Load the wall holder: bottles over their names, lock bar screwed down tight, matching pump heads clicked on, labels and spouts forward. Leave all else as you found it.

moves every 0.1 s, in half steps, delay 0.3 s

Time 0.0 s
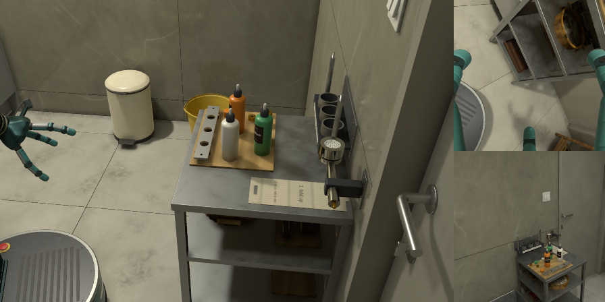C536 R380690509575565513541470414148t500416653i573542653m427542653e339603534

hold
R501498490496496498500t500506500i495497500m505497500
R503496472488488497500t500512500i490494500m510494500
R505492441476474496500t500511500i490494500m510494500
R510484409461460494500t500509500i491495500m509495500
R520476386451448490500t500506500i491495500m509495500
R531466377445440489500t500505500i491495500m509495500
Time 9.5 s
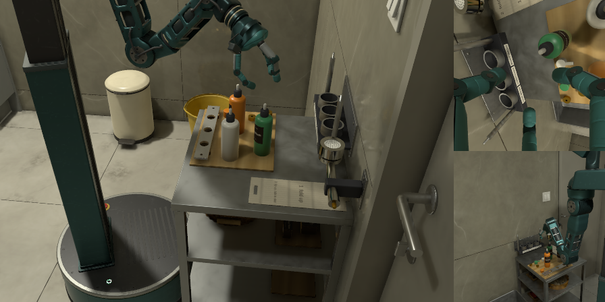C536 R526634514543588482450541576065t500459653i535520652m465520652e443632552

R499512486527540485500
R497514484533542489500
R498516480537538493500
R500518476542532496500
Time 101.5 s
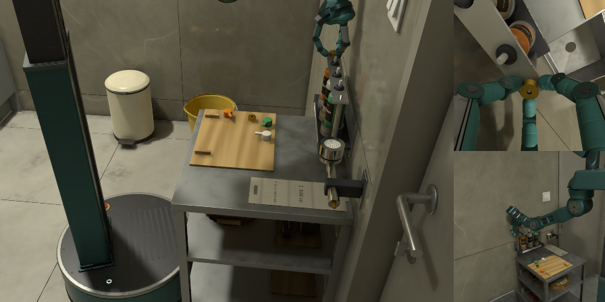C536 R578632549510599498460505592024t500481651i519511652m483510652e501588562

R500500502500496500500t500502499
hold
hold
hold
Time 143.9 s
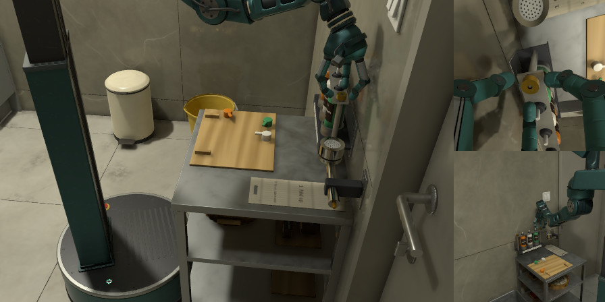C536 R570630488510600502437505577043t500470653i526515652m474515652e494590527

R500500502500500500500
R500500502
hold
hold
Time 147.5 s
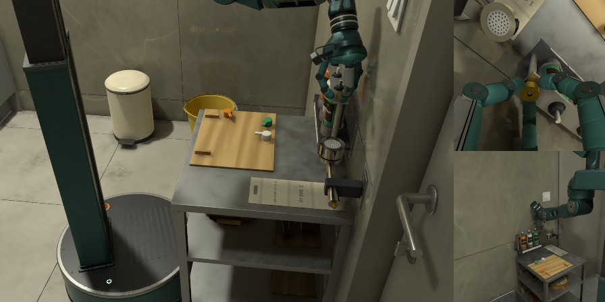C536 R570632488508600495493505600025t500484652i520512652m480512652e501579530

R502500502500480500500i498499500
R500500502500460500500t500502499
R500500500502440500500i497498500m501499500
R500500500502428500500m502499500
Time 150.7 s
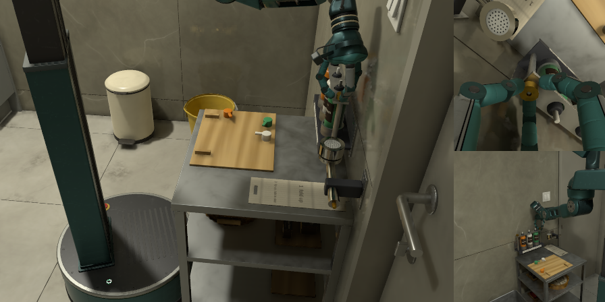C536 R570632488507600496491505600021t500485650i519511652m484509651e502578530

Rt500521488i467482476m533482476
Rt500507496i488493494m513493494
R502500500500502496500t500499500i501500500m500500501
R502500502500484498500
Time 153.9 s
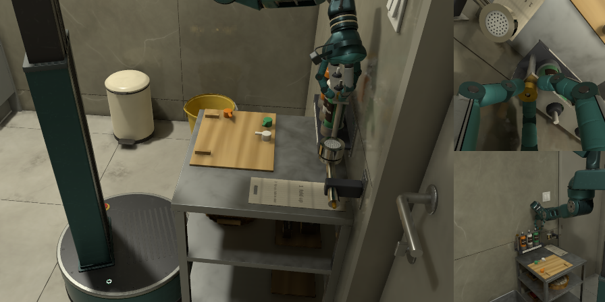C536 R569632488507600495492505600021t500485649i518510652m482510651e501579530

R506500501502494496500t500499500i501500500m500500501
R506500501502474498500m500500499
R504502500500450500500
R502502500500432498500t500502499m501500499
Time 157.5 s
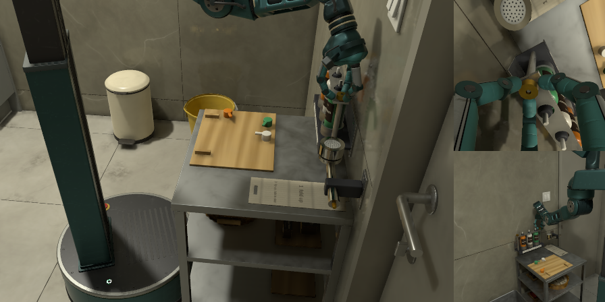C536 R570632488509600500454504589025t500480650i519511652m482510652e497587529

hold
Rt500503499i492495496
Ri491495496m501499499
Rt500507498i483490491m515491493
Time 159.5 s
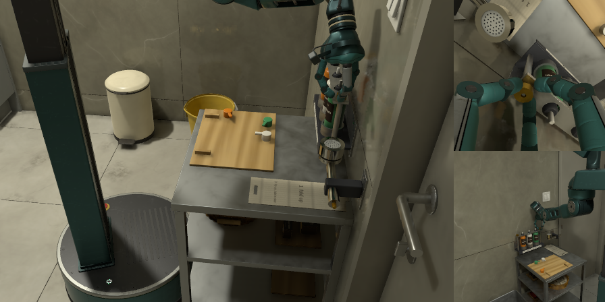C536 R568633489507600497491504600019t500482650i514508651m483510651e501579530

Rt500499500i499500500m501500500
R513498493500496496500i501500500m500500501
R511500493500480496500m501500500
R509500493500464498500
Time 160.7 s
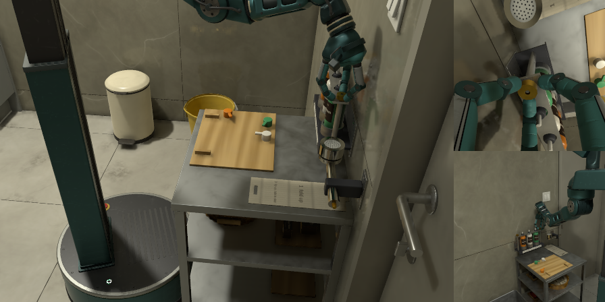C536 R570632488509600501444505583024t500480650i518511653m482510652e495590528

Ri491495496
Rt500508497i482490490m514492493
Rt500520490i468482477m529483480
Rt500529481i458476462m538478466
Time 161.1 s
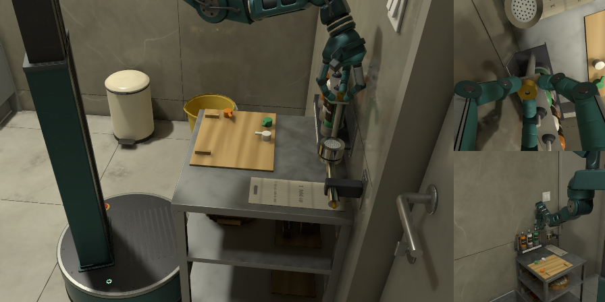C536 R569632488509600501443505582024t500480650i518511653m483510651e495590527

Rt500528482m537478467
R504500500500508498500i459476463
R504500500500524498500
R504500500500542498500
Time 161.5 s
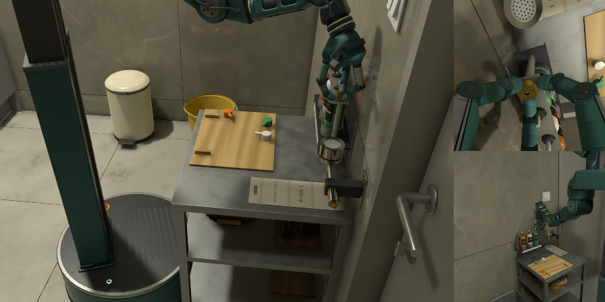C536 R569632488509600501443504582021t500482650i518510652m485509650e495589527

R504500500500556496500
R504500500500560496500
R506500499500554496500
R512498499499540494500t500525484i464480467
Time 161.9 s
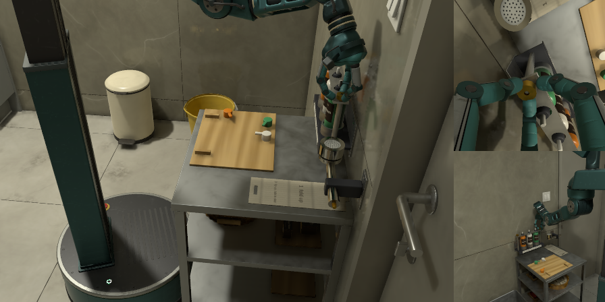C536 R569632488508600499462504592020t500482650i516509652m485509650e497587529

hold
Ri466480466
hold
hold
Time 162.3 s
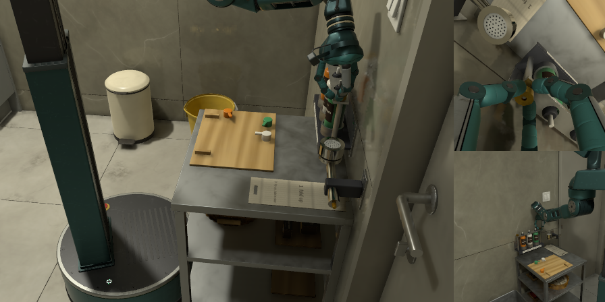C536 R567633488507600496490505599017t500487647i511506651m479512651e500581530

Rt500512493i480489485m525486487
Rt500501500i501500500m501500501
R520498500500500496500t500499500m500500501
R518498500500480498500
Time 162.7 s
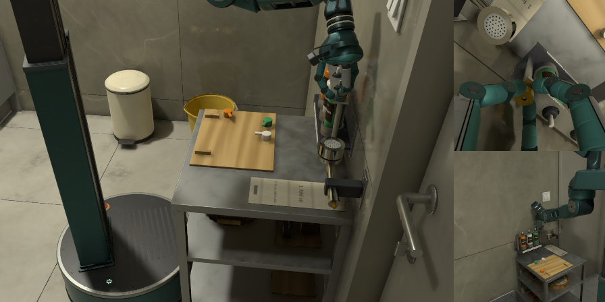C536 R567633488507600496489505599017t500487647i511506651m479512651e500581530

R512500503502456498500m502499499
R508502503502434498500
R504502502500430498500i494496497
R504502500500442498500t500504498i493496497m502499500
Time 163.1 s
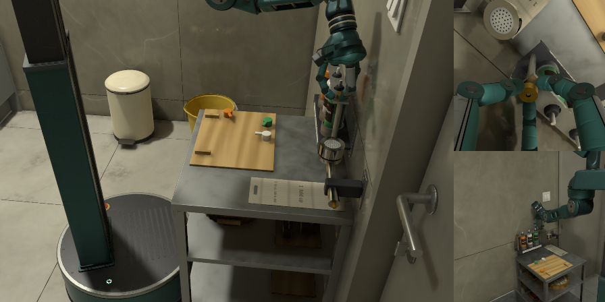C536 R569632488508600497478505597024t500484649i517510653m478513652e500582530

R506502501500460498500t500505498i492495496m503499500
R506502503500480498500t500506498i490494496
Rt500506497i489494495
R507502505i488493494
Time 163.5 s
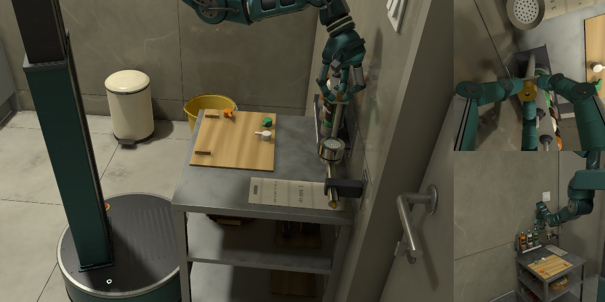C536 R569632487509600501437505578024t500483649i518510653m479512652e495590527

Rt500506497i487493494m503498499
Rt500506499i480489489m516491492
Rt500517491i467481475m531482479
Rt500527482i457475460m541477465
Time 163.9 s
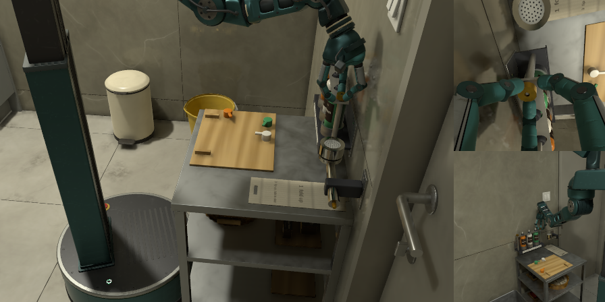C536 R569632487509600501433505575024t500483648i518510653m479512652e494591526

Rt500527482m540477466
R507502505502510498500t500526483m539477467
R507502505502530498500
R507502507502550498500
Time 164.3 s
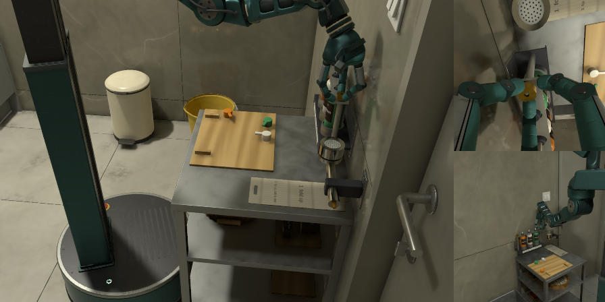C536 R569632487509600501434505575021t500484649i517510653m481511652e494591526

R507502507500570498500i458476461
R509502505500572498500
R508502501500564496500t500529481i461477463m536479469
R512500501499546494500t500528482i462478463m538478468
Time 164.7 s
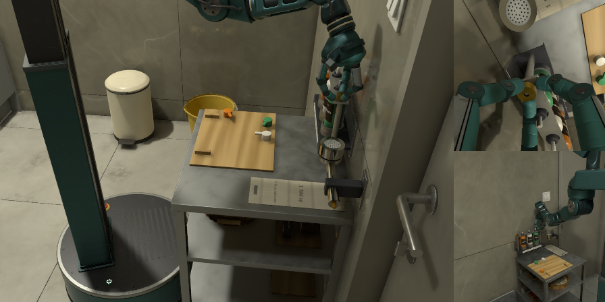C536 R569632488508600500455504589020t500483649i515509653m482510651e496589528

hold
R522498500500510496500
hold
hold
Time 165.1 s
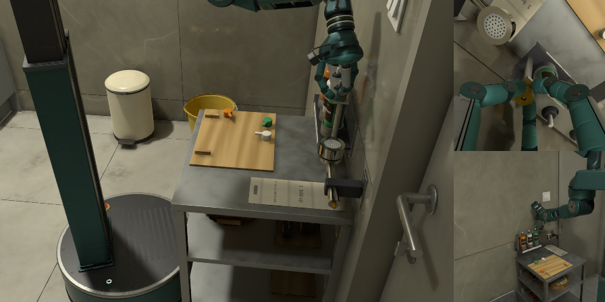C536 R567633488507600496490504599016t500487648i510506651m479512651e500581530

hold
Rt500512493i480488485m524486487
Rt500501500i500500499m501500500
Rt500499500i501500500m500500501
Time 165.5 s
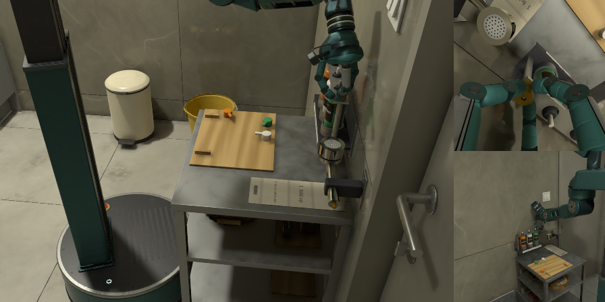C536 R567633488506600496489504599016t500487648i510506651m479512651e501580530

R518498500t500498500i501500500m499500500
Ri499499499
Rt500498500i497498498m499501500
R507504507500504498500i495497497m499500500
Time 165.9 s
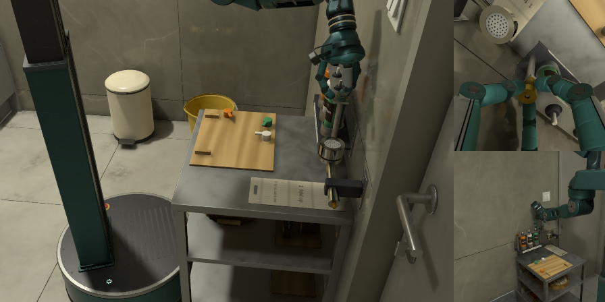C536 R568632488508600496491505599022t500486649i514508652m477513652e501579530

Rt500501500m501500500
R507494507499502494500t500501500i494497497m502499500
R505480508499502490500i493496497m503499500
R495476509499506484500
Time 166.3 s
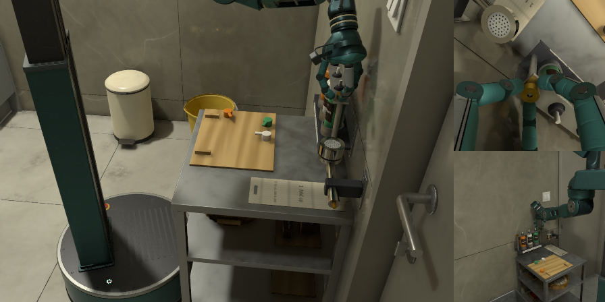C536 R569632487508600496492505600026t500483648i518510653m477513652e501579530

R473488511496508480500i496498498
R455500512494510478500t500497501i504502501
R439508518494514474500t500494502i509505502m499500500
R428516527493518468500t500493503i509505502
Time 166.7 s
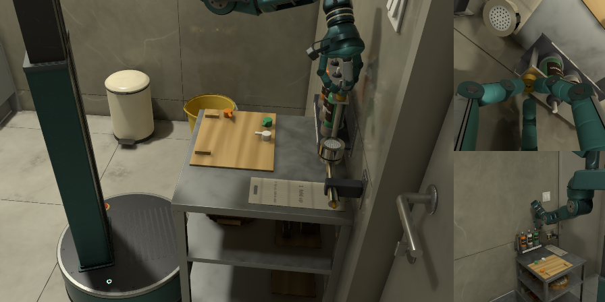C536 R569629489516598494495507600019t500484648i512507650m479512652e499585531

R421524533495520466500t500494502i507504501
R420542546499524470500t500496502
R425562557506526477500
R435578560513524487500
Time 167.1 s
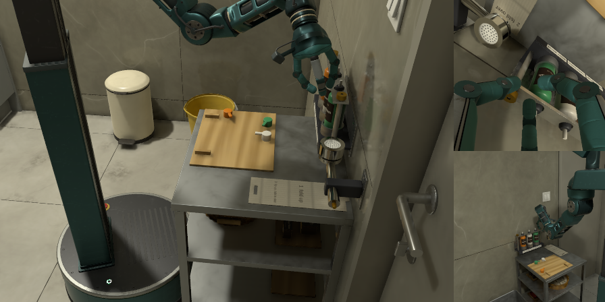C536 R556631493536592486508512599029t500478651i519511652m479512652e484608537

R445588559520520494500
R453596555524514504500
R461598552525506510500
R466594547525502514500
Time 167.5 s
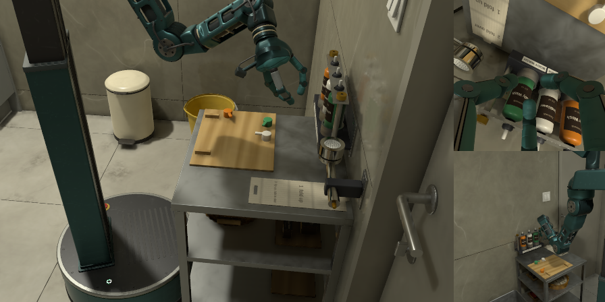C536 R541644505547587484527504596033t500475652i522513652m479512652e464624546

R472586541526498516500
R480562528519498512500
R490536517511498507500
R495516509506500503500
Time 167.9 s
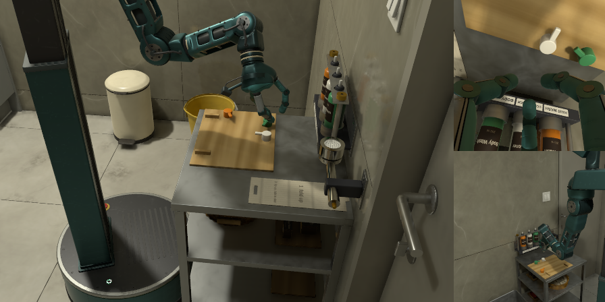C536 R532665517540592498531488594033t500475652i522513652m479512652e454629550

R498504502502500502500
hold
R500500500
hold
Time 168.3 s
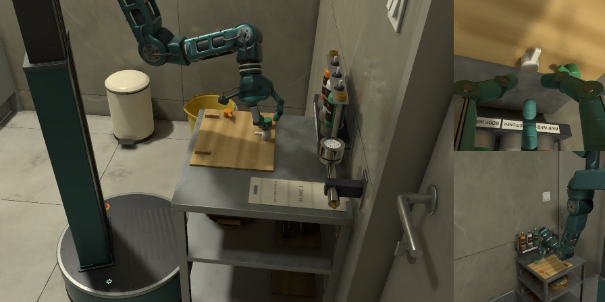C536 R530672520535593506532482593033t500475652i522513652m479512652e453629550

hold
R500516500t500499500m499501500
R500532500
R500540500
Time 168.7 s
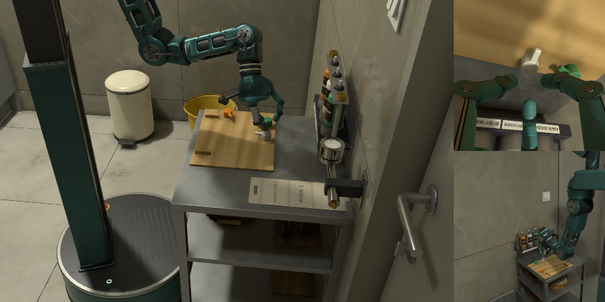C536 R530672520535593506531482593033t500475652i522513652m479512652e453629550

R500542500
R500536500
R500524500
R500512500
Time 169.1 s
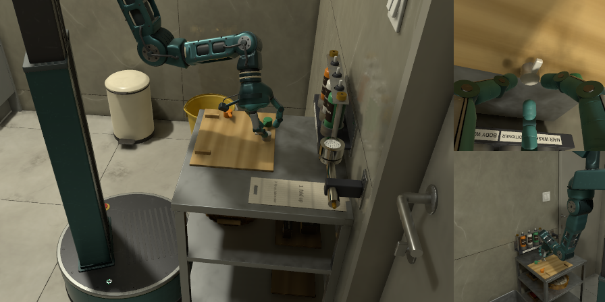C536 R530679520535593506531482593035t500474652i522513652m478513652e452630550

hold
hold
Rt500502500i499499500m502499500
Rt500504500i497498500m504498500
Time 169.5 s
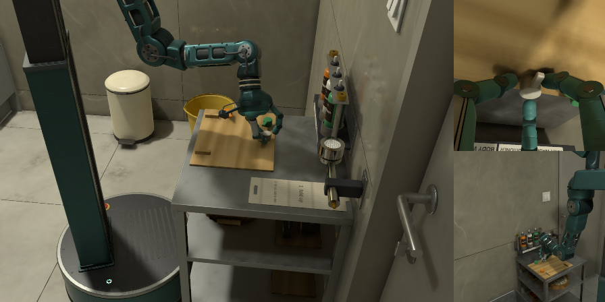C536 R530684520535593506531482593035t500474652i522513652m478513652e452630550

Rt500504500
Rt500504500i497498500m504498500
Rt500504500i497498500m504498500
Rt500504500i499499500m500500501
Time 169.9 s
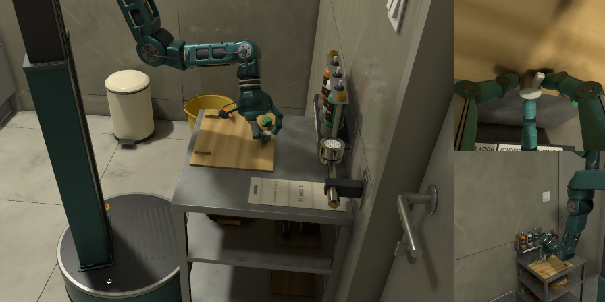C536 R530684520535593506531482593030t500477652i520512652m480512652e452630550

Rt500503499i495497498m505497498
Rt500511494i485491492m516491491
Rt500518490i476486485m525486484
Rt500520489i475485483m526485483
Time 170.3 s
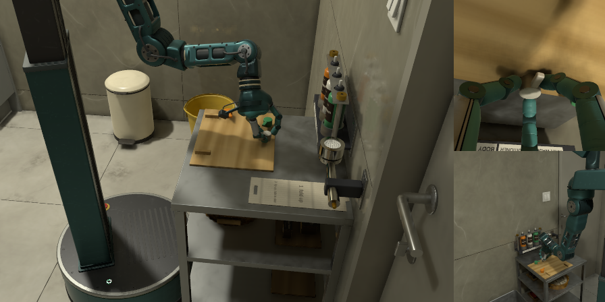C536 R530684520535593506531482593026t500480653i519511653m481511653e452630550

R500496500t500519490i475486484m524486484
R500482500m524486485
R502460500500500498500
R514430501493498495500
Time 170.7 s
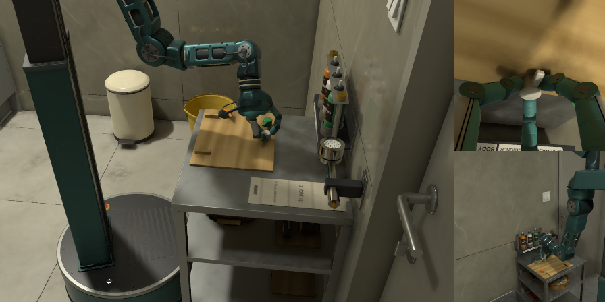C536 R530684520535593506531482593022t500482651i517510651m484510651e452630550

R528406499487496491500
R542392498483494488500
R548388498481494488500
R554388497483492492500
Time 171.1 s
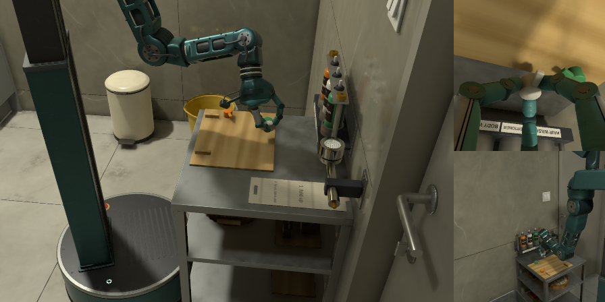C536 R532672520538593503530485594021t500482651i517510651m484509651e452629550

R558392497488488495500
R562392494492486499500
R566396494496486502500
R578404495505496512500
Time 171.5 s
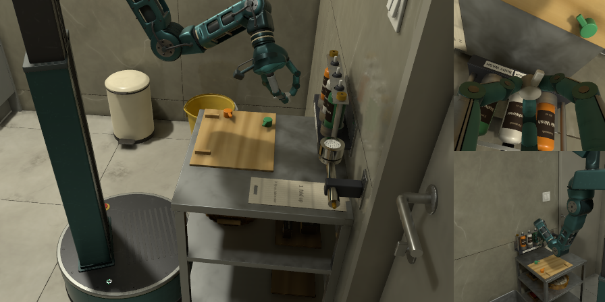C536 R541651519544589495525494597021t500482651i517510651m484509651e461626550

R588418498514506519500
R586438498518512522500
R574458499520514520500
R552480499513512515500m523487486
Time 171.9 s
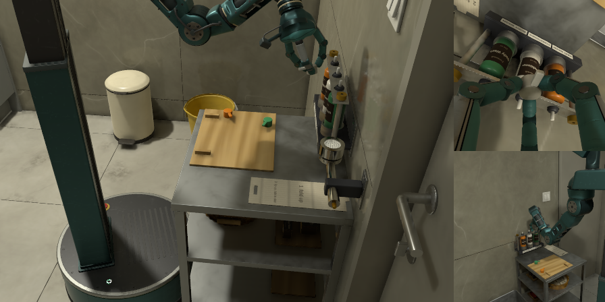C536 R556629518542591496517496598021t500482651i517510651m484509651e481613547

R530500497
R514508499502502502500
hold
hold
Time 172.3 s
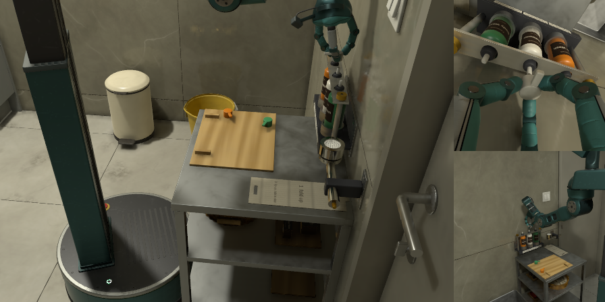C536 R572619518527596505528487595021t500482651i517510651m484509651e501588543

hold
R500500500
hold
R500508502
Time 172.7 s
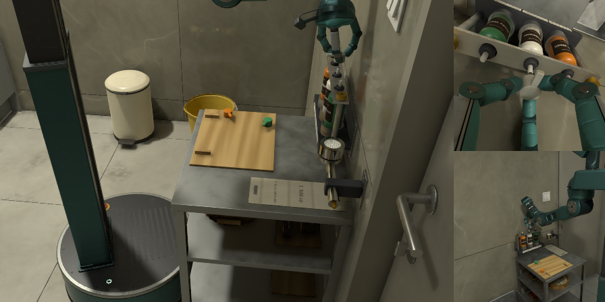C536 R574620518527596505528487595021t500482651i517510651m484509651e502585543

R502520502498498500500
R502524502
R502522500
R500518500
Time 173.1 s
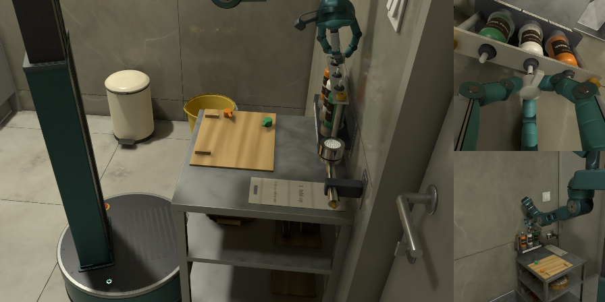C536 R574622518527596505528487595021t500482651i517510651m484509651e502586543

R498516500
R500510500
hold
R500506500500500500500
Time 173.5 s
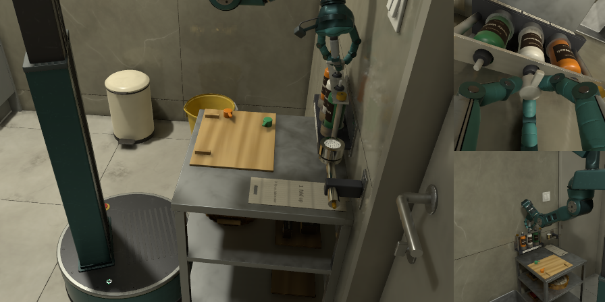C536 R574626518527596505527488595021t500482651i517510651m484509651e501587543

hold
Ri475485484m523488487
Rm523488487
R500510500m523488487
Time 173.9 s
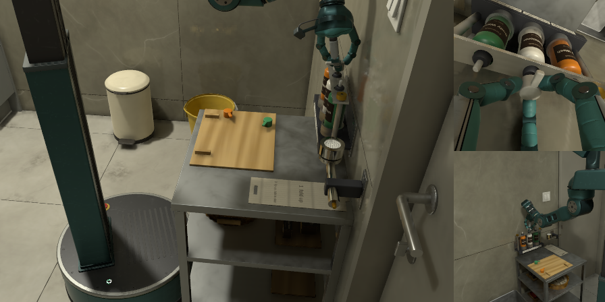C536 R574626518528596505527487595021t500482651i517510651m484509651e501588543

R500518500m523488486
R500524500m523488486
R500530500m524488486
R500534500m523488487
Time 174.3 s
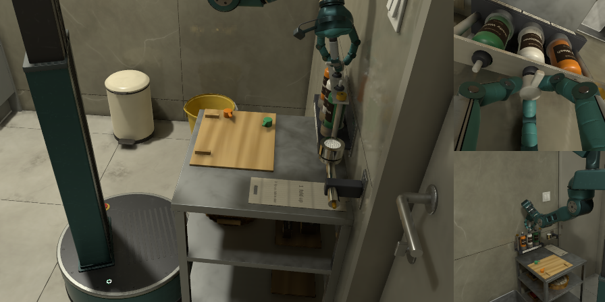C536 R574626518528596505527487595021t500482651i517510651m484509651e501588543

R502532500m523488487
R500534500i476486485m524486485
R500536500
hold
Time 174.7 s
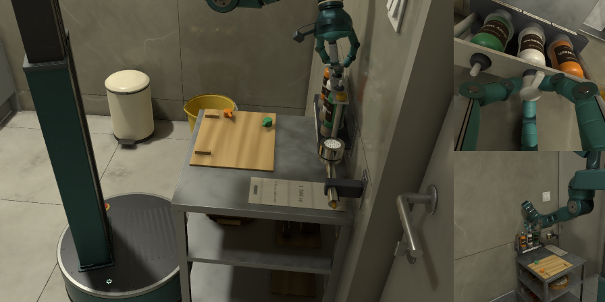C536 R574628518529596504527487595021t500482651i517510651m483510651e500589543

hold
R500526500
R500516500
R500506500
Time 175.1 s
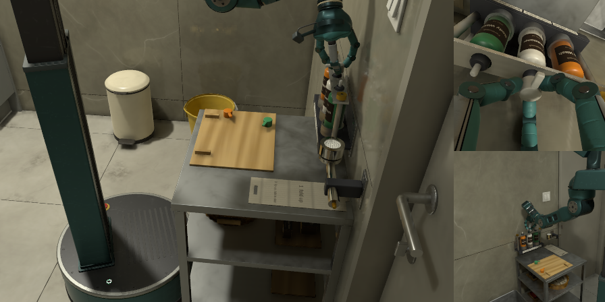C536 R574628518530595504527487595021t500482651i517510651m483510651e500589543

R500496500
R500492500
R500492500
hold
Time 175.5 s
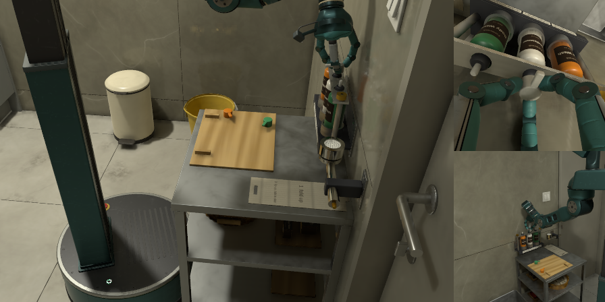C536 R574628518528596505527487595021t500482651i517510651m484510651e500589543

hold
R500500500
R500506500
R500506500
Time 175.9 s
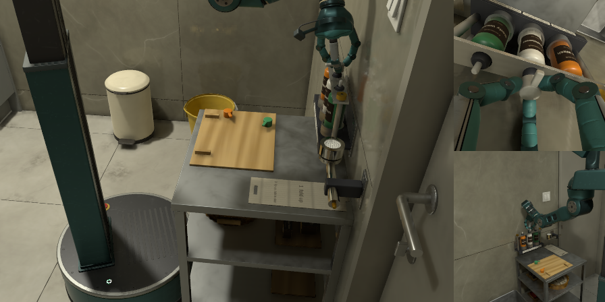C536 R574627518527596505527487595021t500482651i517510651m484509651e501588543

hold
hold
hold
R500502500
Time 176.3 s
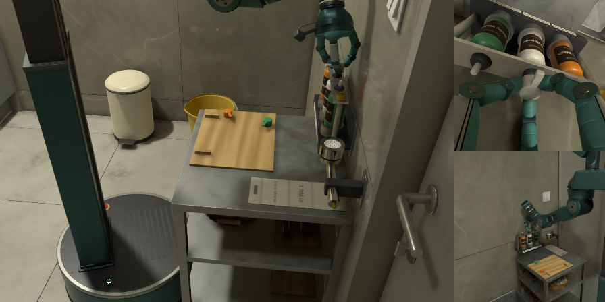C536 R574628518527596505527487595021t500482651i517510651m484509651e500588543

hold
R500504500
hold
hold
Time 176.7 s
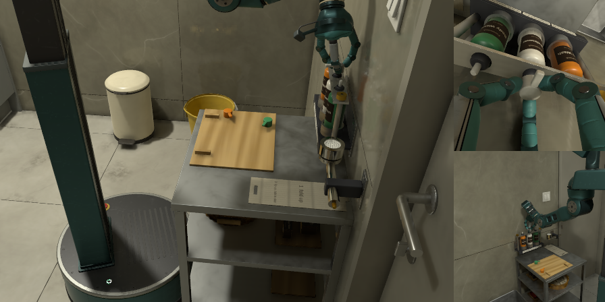C536 R574628518527596505527487595021t500482651i517510651m484509651e500588543

Rt500511495i485491492m515491493
Rt500502499i497498499m503498499
Rt500499500i501500500m499500500
Rt500499500i501501500m499501500
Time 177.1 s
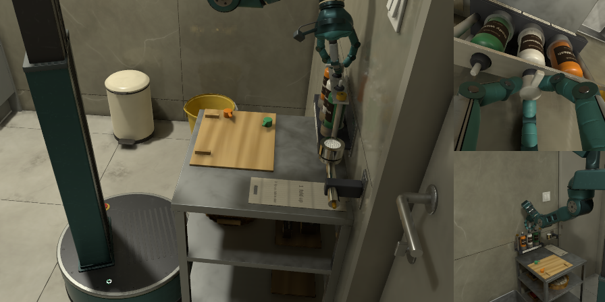C536 R574628518528596505527487595021t500482651i517510651m484510651e500588543

Rt500498500i501501500m499501500
Rt500498500i502501500m499501500
Rt500493500i505503500m495503500
Ri506503500m494503500
